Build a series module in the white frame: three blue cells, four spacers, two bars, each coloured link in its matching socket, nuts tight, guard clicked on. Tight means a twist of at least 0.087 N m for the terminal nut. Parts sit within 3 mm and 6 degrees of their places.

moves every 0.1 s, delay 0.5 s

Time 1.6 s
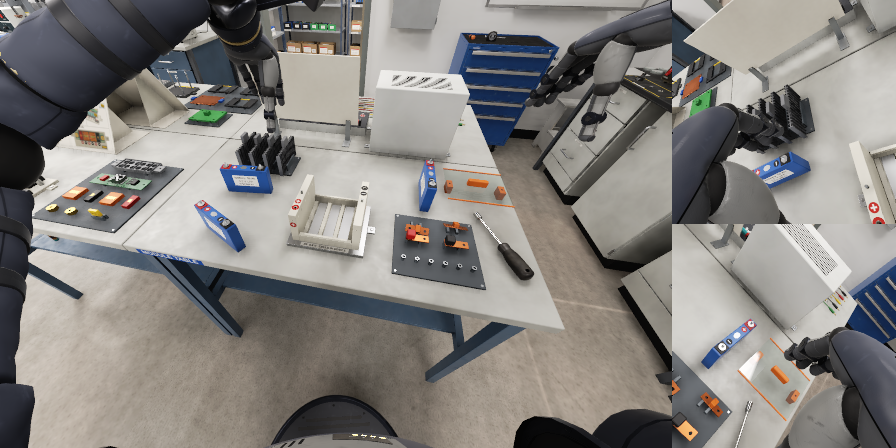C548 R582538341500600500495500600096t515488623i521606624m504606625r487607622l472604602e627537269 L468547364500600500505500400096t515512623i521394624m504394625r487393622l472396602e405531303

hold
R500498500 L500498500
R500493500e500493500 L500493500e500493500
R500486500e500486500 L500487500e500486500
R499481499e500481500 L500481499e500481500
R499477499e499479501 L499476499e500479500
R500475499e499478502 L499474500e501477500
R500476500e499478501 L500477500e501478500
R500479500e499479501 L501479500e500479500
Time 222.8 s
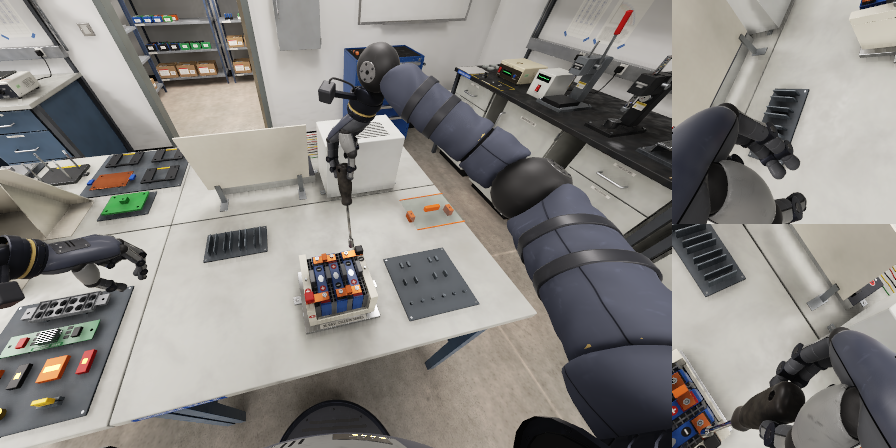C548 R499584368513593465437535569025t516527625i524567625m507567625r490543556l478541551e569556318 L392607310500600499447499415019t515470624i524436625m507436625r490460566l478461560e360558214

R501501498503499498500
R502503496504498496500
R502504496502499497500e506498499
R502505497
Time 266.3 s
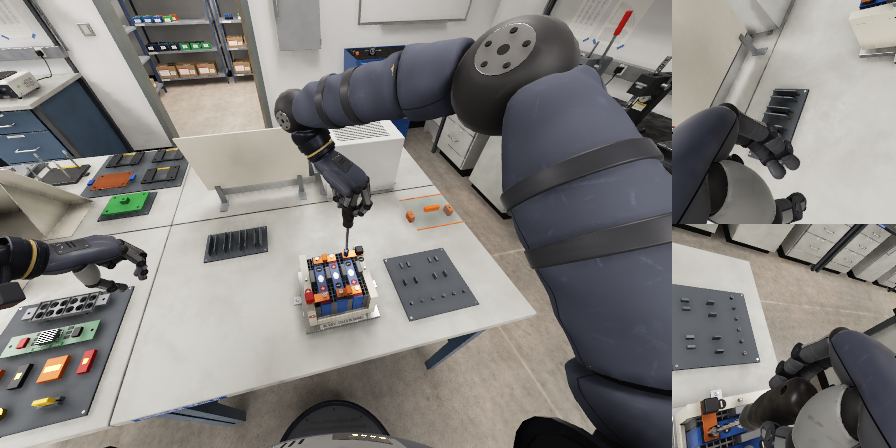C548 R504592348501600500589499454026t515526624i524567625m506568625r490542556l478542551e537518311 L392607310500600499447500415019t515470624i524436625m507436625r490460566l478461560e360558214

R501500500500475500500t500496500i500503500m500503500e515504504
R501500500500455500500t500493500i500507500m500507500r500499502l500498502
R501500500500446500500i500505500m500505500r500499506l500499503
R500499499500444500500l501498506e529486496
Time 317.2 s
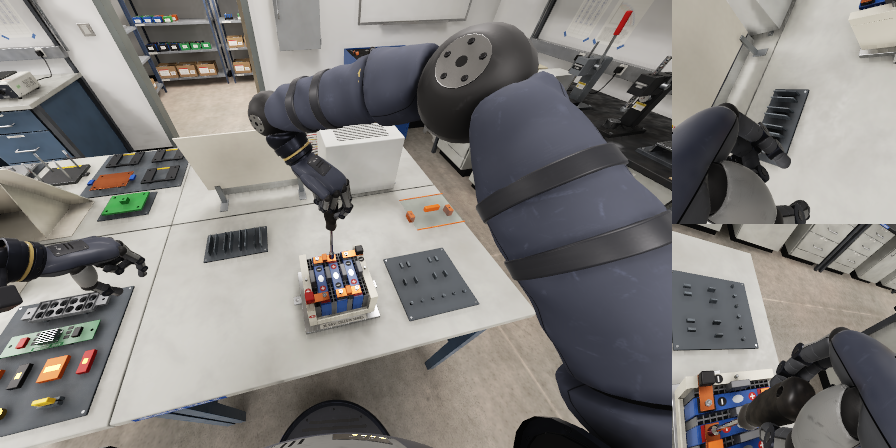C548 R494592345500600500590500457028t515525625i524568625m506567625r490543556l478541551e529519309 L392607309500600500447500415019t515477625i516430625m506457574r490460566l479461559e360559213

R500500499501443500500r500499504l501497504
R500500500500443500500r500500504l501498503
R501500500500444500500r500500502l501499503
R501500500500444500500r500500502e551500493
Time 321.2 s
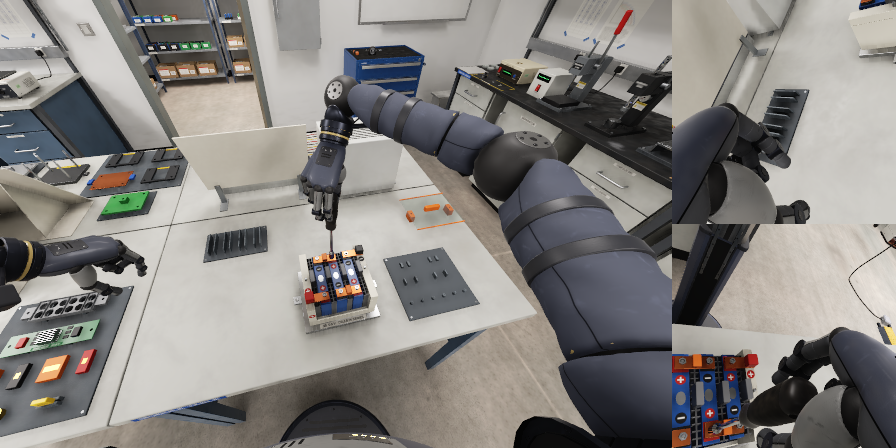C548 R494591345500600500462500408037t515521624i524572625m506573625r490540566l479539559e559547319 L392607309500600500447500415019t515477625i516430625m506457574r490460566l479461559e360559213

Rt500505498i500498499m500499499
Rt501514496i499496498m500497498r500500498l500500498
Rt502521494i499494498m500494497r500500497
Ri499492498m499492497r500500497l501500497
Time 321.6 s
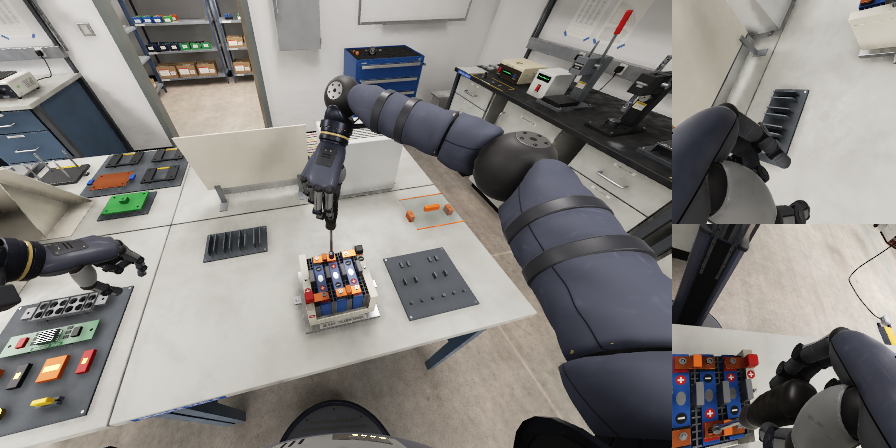C548 R494591345500600500462500408027t515525625i524566625m506568625r490540566l479539559e558547319 L392607309500600500447500415019t515477625i516430625m506457574r490460566l479461559e360559213

R500500499500509500500i499491497m499491497r500500497
R500500499500531500500r500500497l501501498e533501496
R501500500500550500500r500500497l500501498
R503500500500557500500r500500497l500500498e555494487
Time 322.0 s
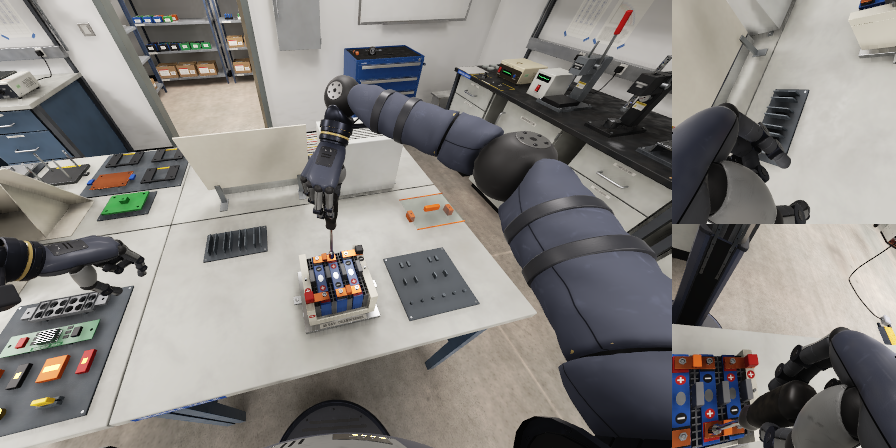C548 R494591345500600500462500408025t515526624i524565625m506566625r490540566l479539559e558547319 L392607309500600500447500415019t515477625i516430625m506457574r490460566l479461559e360559213

R502499500500556501500l500500498
R500499500500551501500r500501497l500501498e541482483
R499500500501547501500e529470484
R498500499501543501500
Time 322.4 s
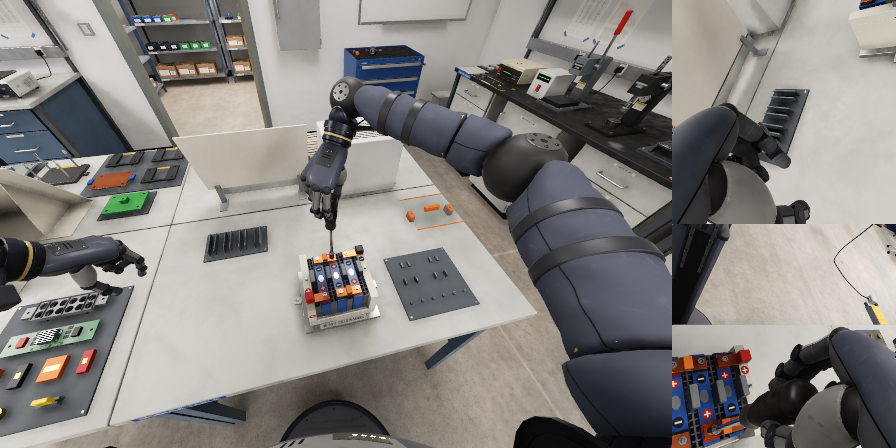C548 R494592345501600500443501418023t515527624i524565625m506566625r490540562l479540556e565548319 L392607309500600500447500415019t515477625i516430625m506457574r490460566l479461559e361559213

R499499499500538501500r499501499l500501498
R501499500500535500500e499466491
R501499500500535500500
R500500499500535500500r500502499e491479497
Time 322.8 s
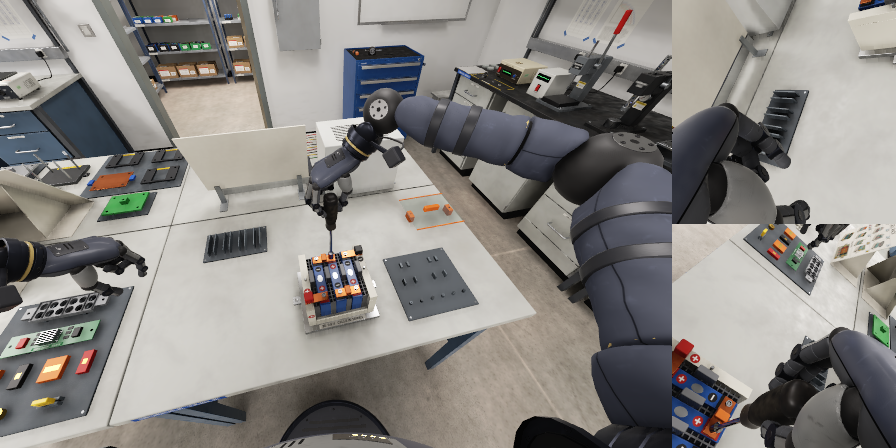C548 R494592346501600500401501485023t515527624i524565625m506566625r490540558l479540553e584543313 L392607309500600500447500415019t515477625i516430625m506457574r490460566l479461559e359559213

R499500499500535500500e493501504
R499500500500537500500e488506508
R500500501500543500500
R500500501500548500500
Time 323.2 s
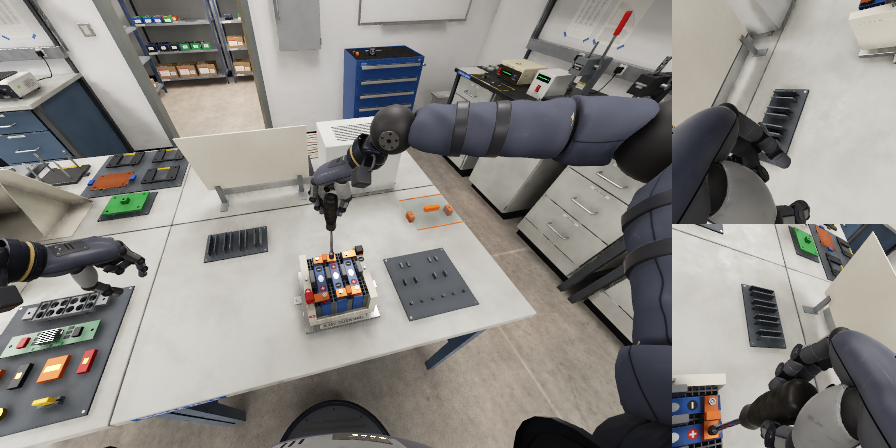C548 R494592346501600500410501543023t515527624i524565625m506566625r490541557l478542551e589529308 L392607309500600500447500415019t515477625i516430625m506457574r490460566l479461559e360559213

R499500500500553500500e454490511
R499500500500556499500
R499500500500558499500e445495508
R499500500500558499500
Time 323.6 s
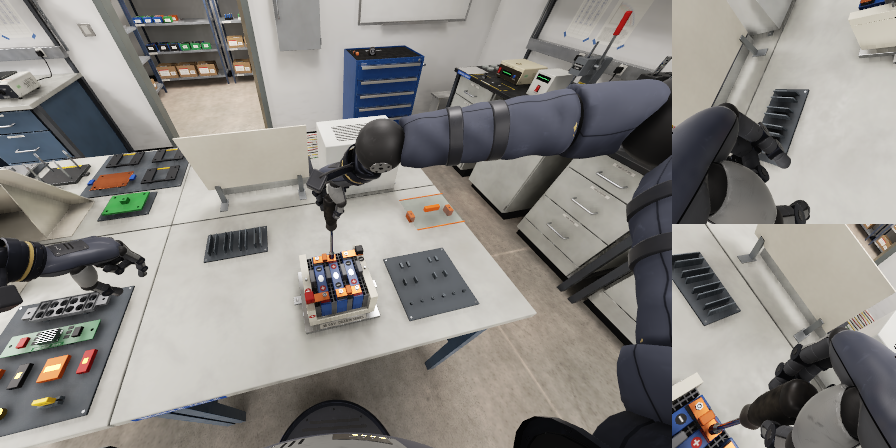C548 R494592345500600500445500583023t515527624i524565625m506566625r490543556l478542550e585525309 L392607309500600500447500415019t515477625i516430625m506457574r490460566l479461559e360559213

R500500500499558499500e452507504
R501500499499558499500e456506501
R500499499499558500500
R499499499500556500500e473524504
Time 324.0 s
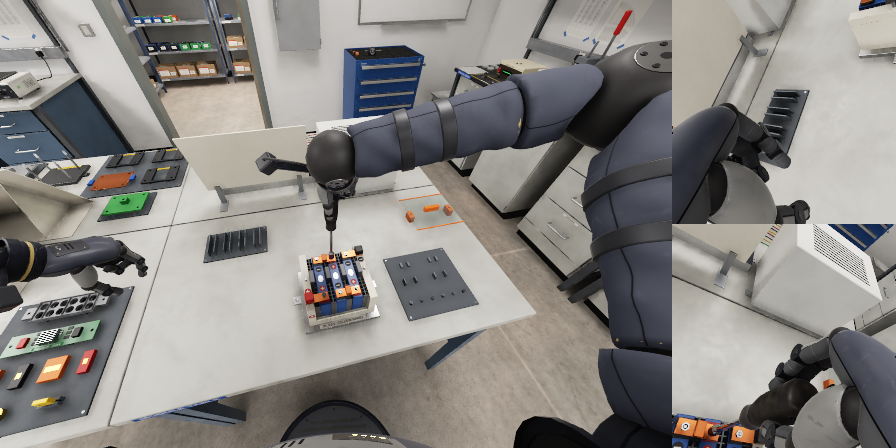C548 R494592346499600500519500598023t515527624i524565625m506566625r490543556l478542550e567522313 L392607309500600500447500415019t515477625i516430625m506457574r490460566l479461559e360559213

R500500499499543499500
R501500500499528500500e489505499
R501500500500520500500e490494496
R500500498500518500500e483479490
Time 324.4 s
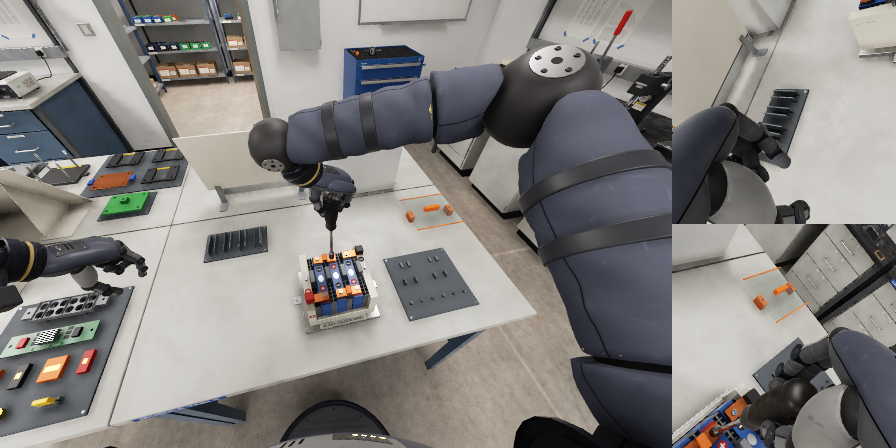C548 R494592346500600500588500548023t515527624i524565625m506566625r490543556l478542550e547524315 L392607309500600500447500415019t515477625i516430625m506457574r490460566l479461559e360559213

R500500498500519500500e476470484
R500500500500518500500e475474483
R500499501500511500500
Re495495496
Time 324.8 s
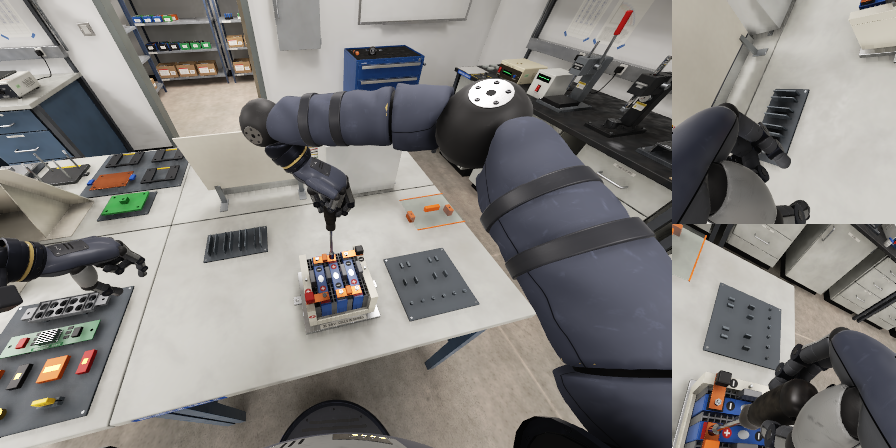C548 R494592345500600500599500484023t515527624i524565625m506566625r490543556l478542550e538530315 L392607309500600500447500415019t515477625i516430625m506457574r490460566l479461559e360559212

hold
hold
hold
R499500499500500500500
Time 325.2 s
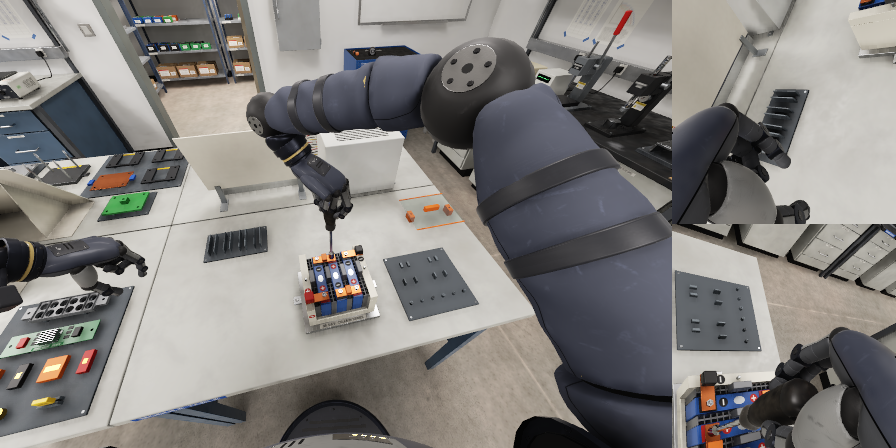C548 R494592345500600500590500457023t515527624i524565625m506566625r490543556l478542550e529520310 L392607309500600500447500415019t515477625i516430625m506457574r490460566l479461559e360559213

hold
R500499499
hold
hold
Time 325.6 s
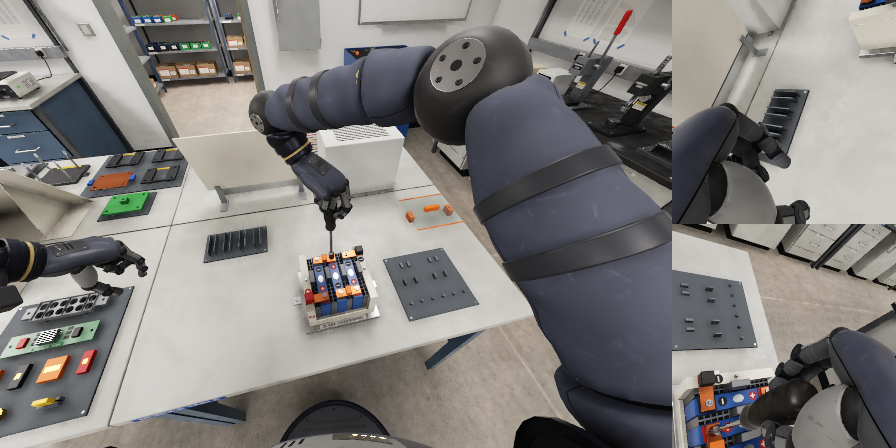C548 R494592345500600500589500454023t515527624i524565625m506566625r490543556l478542550e527519309 L392607309500600500447500415019t515477625i516430625m506457574r490460566l479461559e360559213

hold
hold
R500500500500499500500t501509498i499496499m500495498
R500500500500498500500t499500500i500499500m500499500
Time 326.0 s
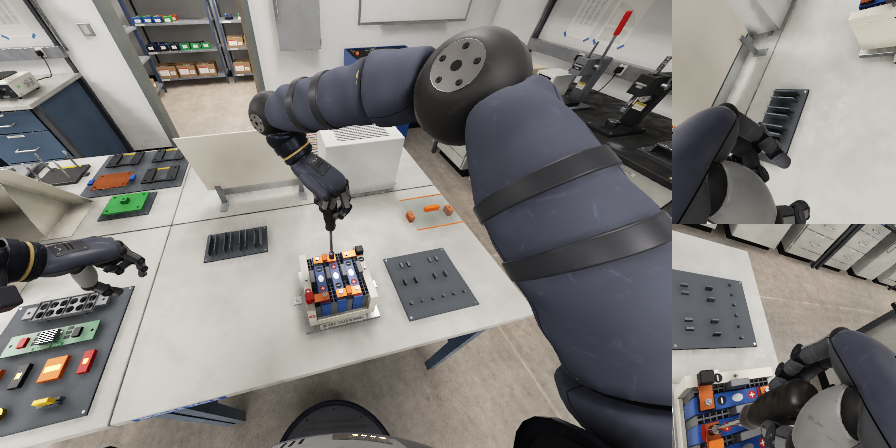C548 R494592345500600500589500454023t515527624i524565625m506566625r490543556l478542550e528519309 L392607309500600500447500415019t515477625i516430625m506457574r490460566l479461559e360559213

R500499499500497500500t500498500i500501500m500502500e504502502
R501499499500493500500t500498500i500503500m500503500e506503504
R501501500500475500500t500497500i500504500m500504500e517505507
R501501500500454500500t500493500i500508500m500508500r500499502l500499501e530510512
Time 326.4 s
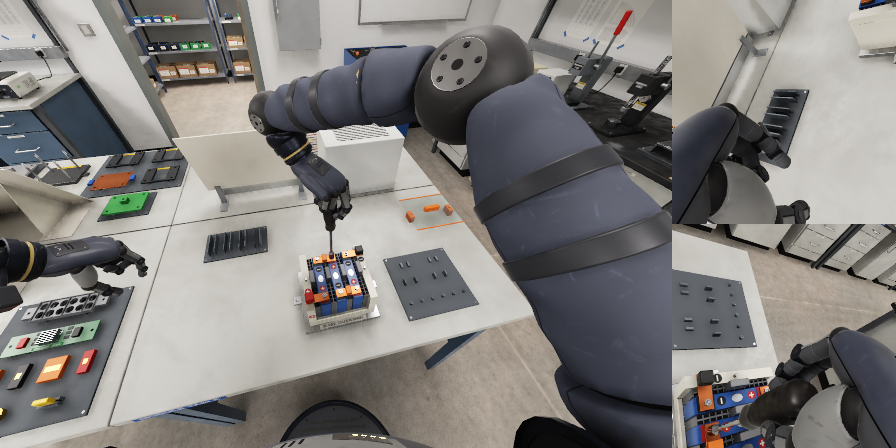C548 R494592345500600500589500455023t515527624i524565625m506566625r490543556l478542550e528519309 L392607309500600500447500415019t515477625i516430625m506457574r490460566l479461559e360559213

R500500500500445500500i500508500r500497503l501498505e538511512
R500499500500444501500r500499505l500499504
R501499500501444500500r500499503l501498504e532485498
R501499500501444500500r500501504l500499504
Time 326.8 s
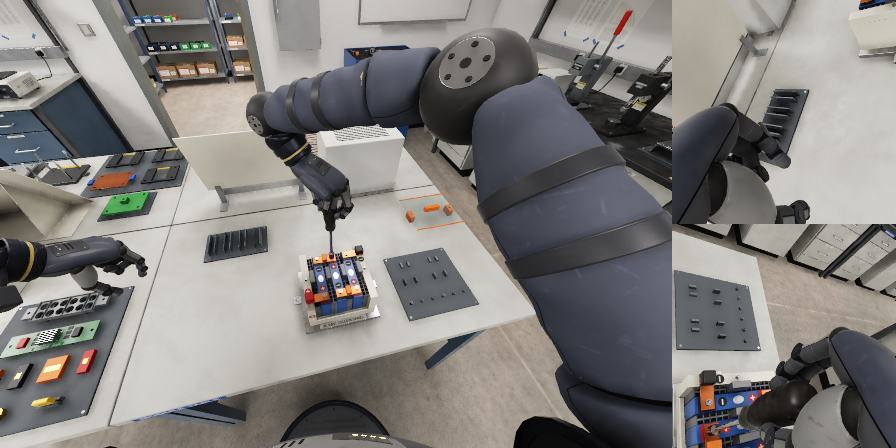C548 R494592345500600500594500465028t515524624i524567625m506569625r490543556l478542550e529520310 L392607309500600500447500415019t515477625i516430625m506457574r490460566l479461559e360559213

R500499500500444500500r500501504l501499504
R500500500500444500500r500501503
R501500500500444500500r500500502
R501500500499444501500r500499501l500500501e553508493
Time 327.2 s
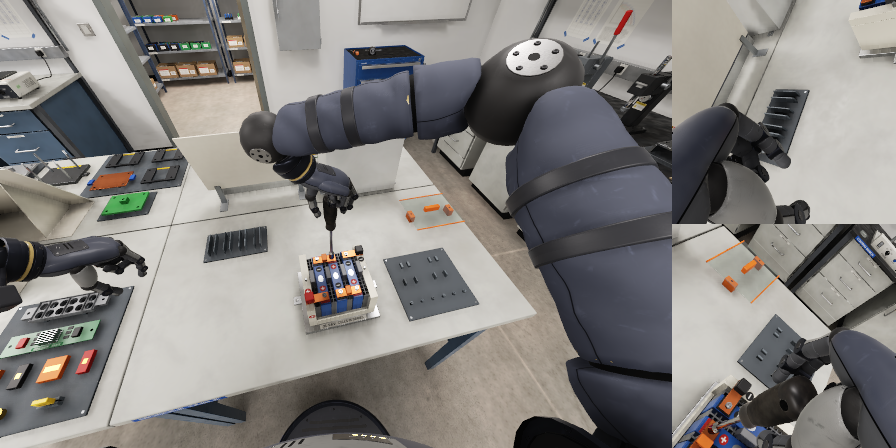C548 R494592345500600499589501545043t515518624i524575625m506576625r490541560l478540555e543522314 L392607309500600500447500415019t515477625i516430625m506457574r490460566l479461559e360559213

R501501500499446501500r500499501
R501501500500450501500r500499501
R500500500500455501500r500499501e532513492
R500500501500461501500
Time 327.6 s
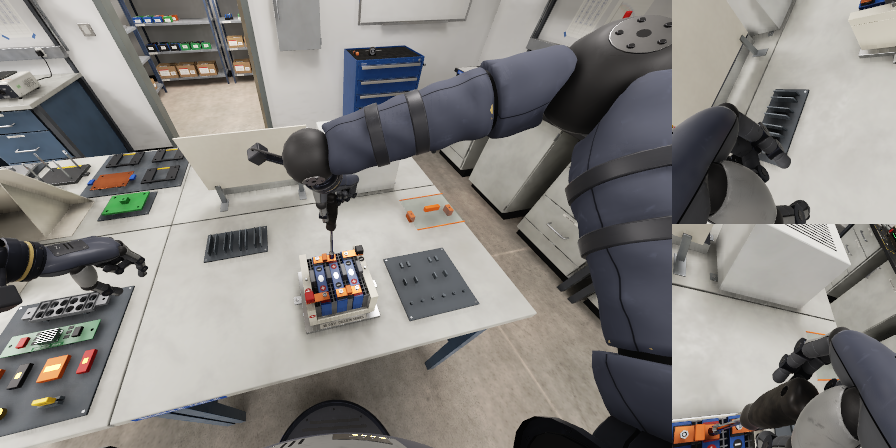C548 R494592345501600500524500597043t515518624i524576625m506576625r490542564l479539559e562518312 L392607309500600500447500415019t515477625i516430625m506457574r490460566l479461559e360559213

R500500502500465501500
R501501502499466500500
R501500502500465500500
R500500501500464501500
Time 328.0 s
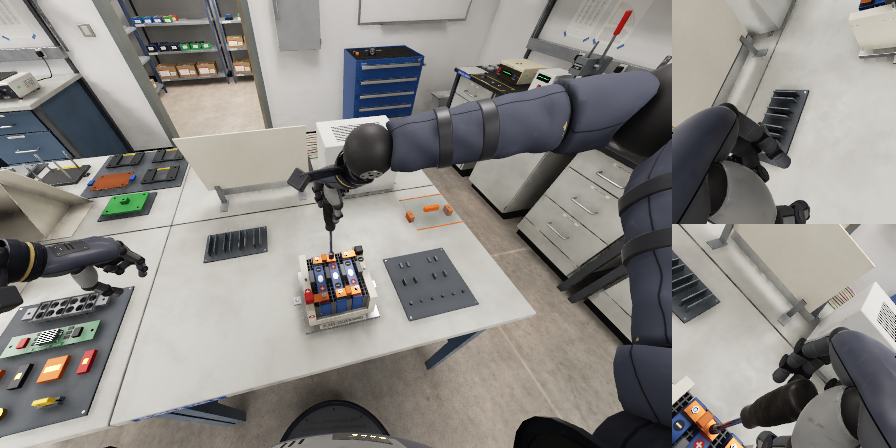C548 R493592345501600500447500585043t515518624i524576625m506576625r490541565l479539560e582523309 L392607309500600500447500415019t515477625i516430625m506457574r490460566l479461559e360559213

R501501500500463500500
R500501500500459500500
R499500500500455500500
R500500501500450500500
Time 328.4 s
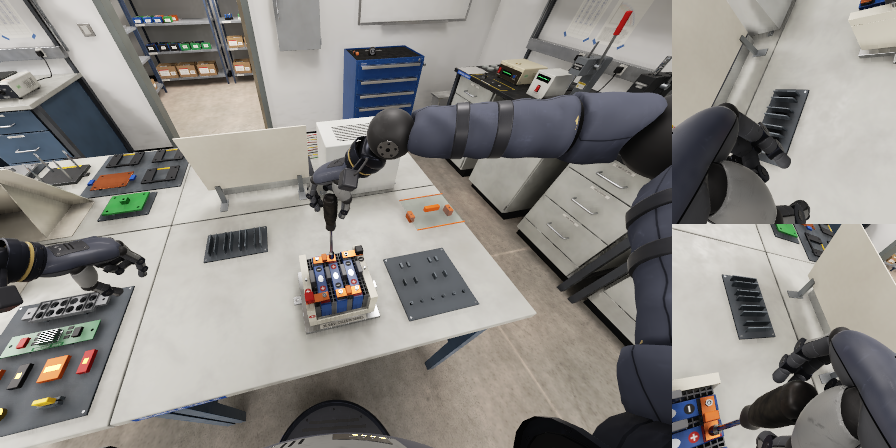C548 R494592345501600500411501545043t515518624i524576625m506576625r490540566l479539560e589529308 L392607309500600500447500415019t515477625i516430625m506457574r490460566l479461559e360559213

R500501501500446499500e453510516
R499501500500444499500
R499500499500444500500
R499500499500462500500e459498506
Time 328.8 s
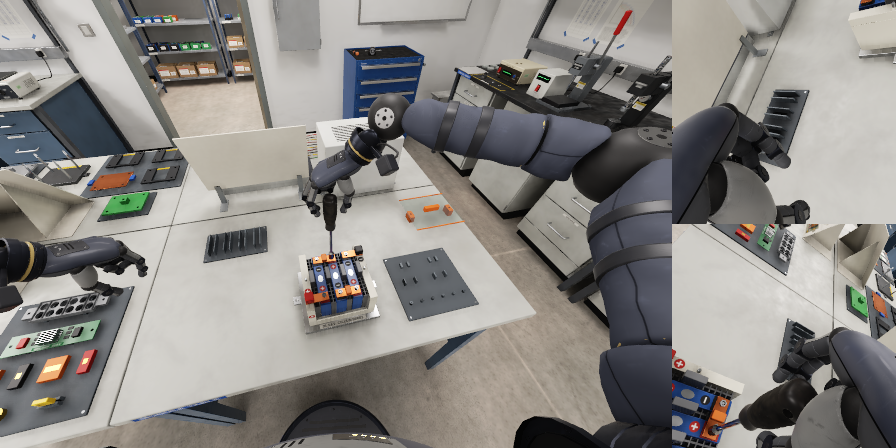C548 R494592345500600500401500487043t515518624i524576625m506576625r490540566l479539560e587542312 L392607309500600500447500415019t515477625i516430625m506457574r490460566l479461559e360559213

R500500500500485499500
hold
R503500500501500499500
hold
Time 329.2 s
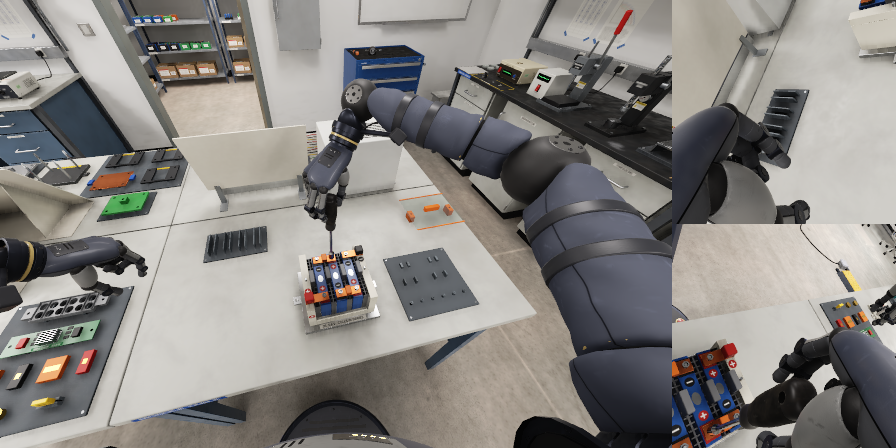C548 R494592345499600500442499419043t515518624i524576625m506576625r490540566l479539560e568548318 L392607309500600500447500415019t515477625i516430625m506457574r490460566l479461559e360559213

R500500500t500502500i500498500m500498500
Rt500505500i500496500m500495500
Ri500496500
Rt500504500i500496500m500495500
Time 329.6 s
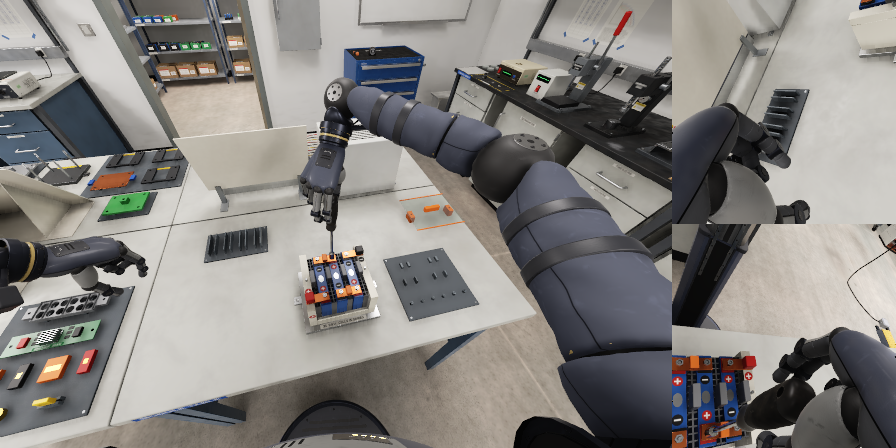C548 R494592345499600499463499407043t515518624i524576625m506576625r490540566l479539560e558548320 L392607309500600500447500415019t515477625i516430625m506457574r490460566l479461559e360559213

Rt500504500i500496500m500495500
Ri500496500m500495500
Rt500504500i500496500m500495500
Rt500499500i500496500m501500500
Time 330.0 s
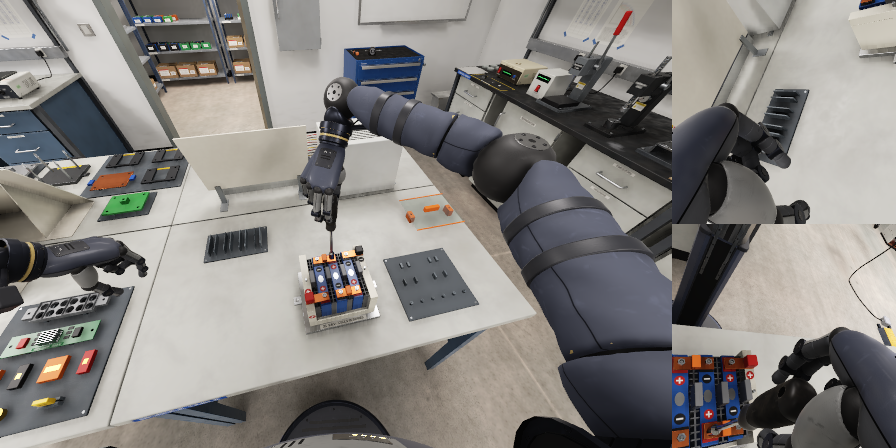C548 R494592345500600500462500407037t515520624i524573625m506573625r490540566l479539560e559548319 L392607309500600500447500415019t515477625i516430625m506457574r490460566l479461559e360559213

Rt500501500i500501500m500499500
Rt501509498i499498499m500496498r500500499l500500499
Rt502517496i499495498m500493497r500500497l501500497
Rt502519495i499491498m500491497
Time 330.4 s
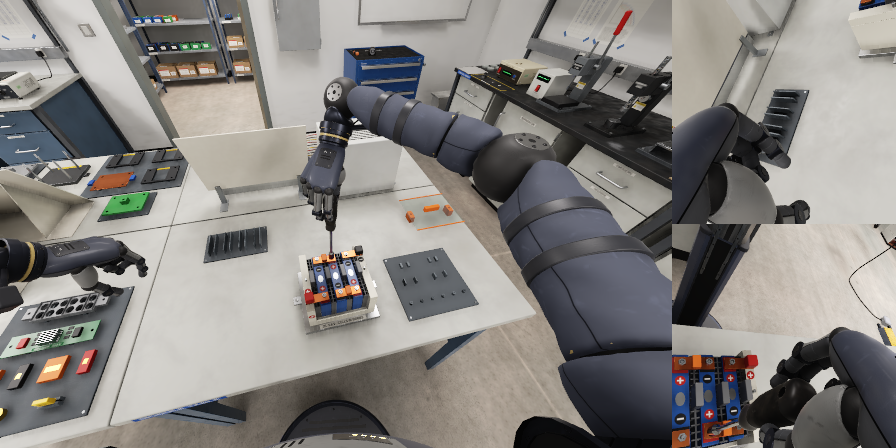C548 R494592345500600500462500407029t515524624i524568625m506568625r490540566l479539560e558548320 L392607309500600500447500415019t515477625i516430625m506457574r490460566l479461559e360559213

R500500500500502500500r500500497l501501497
R500500500500520500500m499491497r500500497l501500497
R500500500501542500500r500500497l500500498e545500493
R502500500501554500500r500500497l500500498
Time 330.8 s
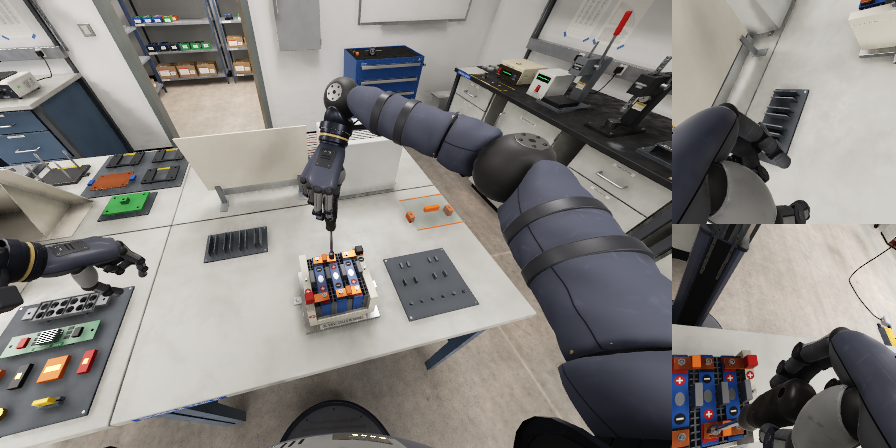C548 R494592345500600500462500407028t515525624i524568625m506567625r490540565l479539559e558548320 L392607309500600500447500415019t515477625i516430625m506457574r490460566l479461559e360559213

R503500500500557501500e554492485
R502500500500554501500r500501497l500501498
R500500499500550501500e534476484
R498500499501546501500
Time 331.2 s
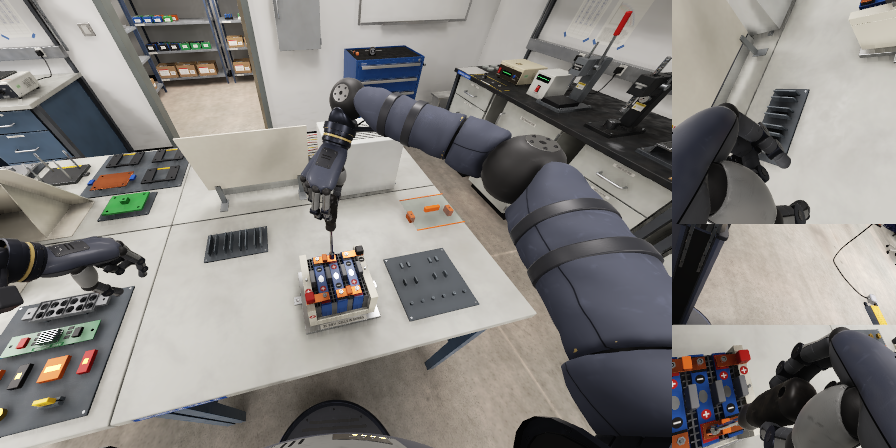C548 R494592345500600500444501417026t515526624i524567625m506566625r490540561l479539555e562548319 L392607309500600500447500415019t515477625i516430625m506457574r490460566l479461559e361559213

R499500500501540501500r499501499l500501499e514467487
R501499500500536501500
R501500500500535501500
R500500500501535500500r500501499l500501499
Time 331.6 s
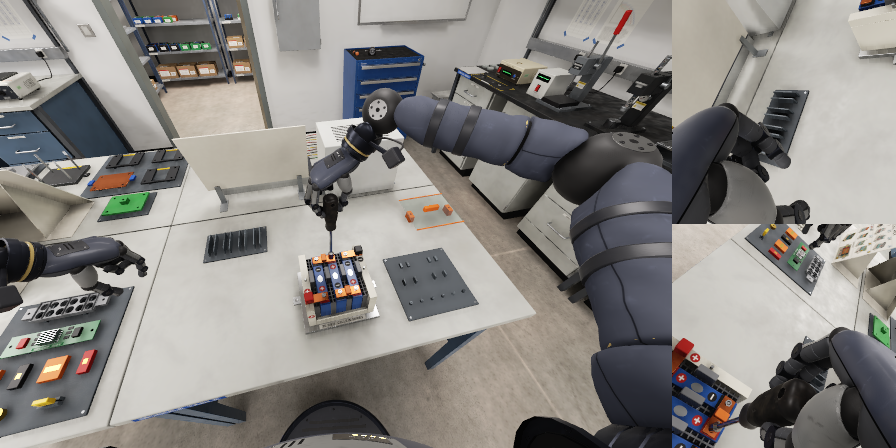C548 R493592345501600500401501485026t515526624i524567625m506566625r490540558l479540553e583545314 L392607309500600500447500415019t515477625i516430625m506457574r490460566l479461559e359559213

R500500499500535500500e491491501
R499500500500535500500e492509507
R500500501500541500500
R500500501500548500500
